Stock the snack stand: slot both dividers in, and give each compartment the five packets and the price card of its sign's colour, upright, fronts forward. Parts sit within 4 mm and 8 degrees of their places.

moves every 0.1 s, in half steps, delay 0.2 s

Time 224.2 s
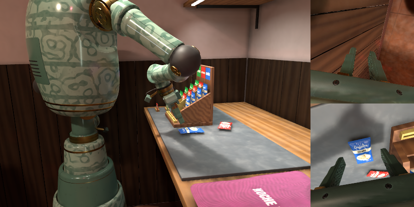C514 R522581498542591506486500599074e518515427 L396641583476580555495555417026e362546535

R502528500500502500500
R502548498498504500500
R501560496
R502554498500502500500
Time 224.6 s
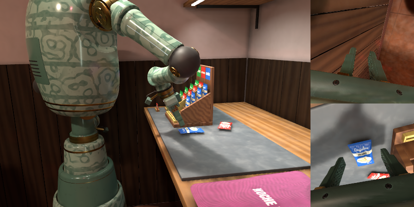C514 R523584498542591506486500599074e518516428 L396641583476580555495555417026e362546535

R500538500
R500518500
hold
hold
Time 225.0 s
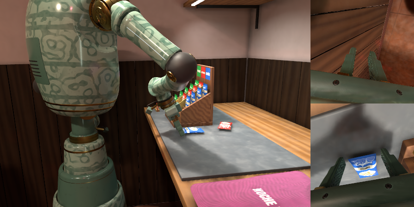C514 R523595498542591505488501599074e516520430 L396641583476580555495555417026e362546535

R500500500500500500477
hold
hold
hold
hold
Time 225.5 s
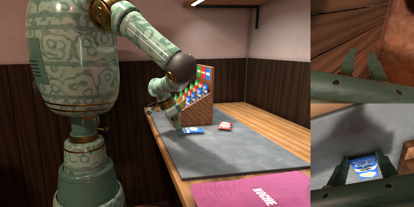C514 R523595498542591504488501599055e515520430 L396641583476580555495555417026e362546535

hold
R500492500506510499500
R500484502512524496500
R501470504522544495500
R501458508530562496500
R502448512536576497500
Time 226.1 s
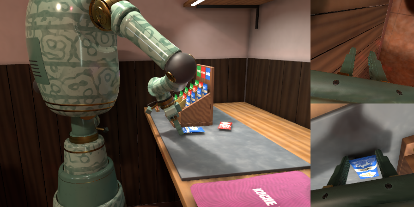C514 R523595498543590505493498600053e515520429 L396641583476580555495555417026e362546535

R500444518538584497500
R499440526542586495500
R500440532543588490500
R503442538547586486500
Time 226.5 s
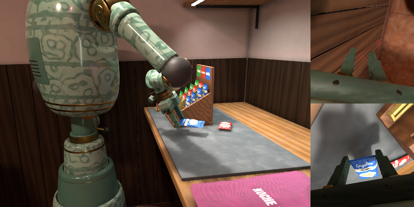C514 R523584500548588503544473586053e511524429 L396641583476580555495555417026e362546535

R503444542548582482500e438568552
R502444546553578477500
R500444548557574472500
R498446549561570472500
